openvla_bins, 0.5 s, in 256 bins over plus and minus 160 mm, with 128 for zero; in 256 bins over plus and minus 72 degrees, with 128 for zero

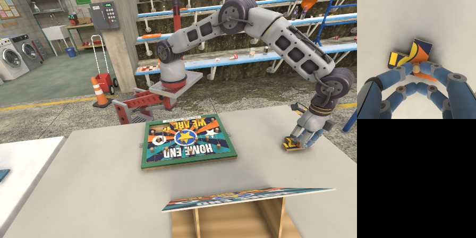R 484 92 633, 8 78 61, 91 -31 27, 8, tips 18 -12 146, 18 12 146, -18 6 143, -18 -6 143. Base. Camera 1335, -8 -79 -61

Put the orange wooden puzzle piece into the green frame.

98 94 109 129 141 138 0 128 128 128 128 128 128 128 128 128 128 128 128 128 128 128
